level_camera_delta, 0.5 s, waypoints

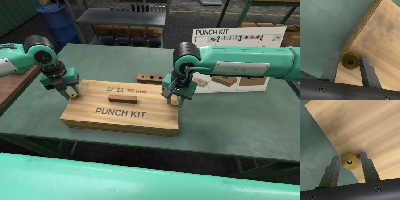R 102 429 311, 0 100 -1, -90 0 43, 38. L -331 429 351, -1 100 -1, 96 1 28, 38. Base. Head 6 53. Camera 1323, 0 80 60, 100 0 0

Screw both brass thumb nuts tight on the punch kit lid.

R500500500500372502500 L500500500501371501500 B500500500 E500500
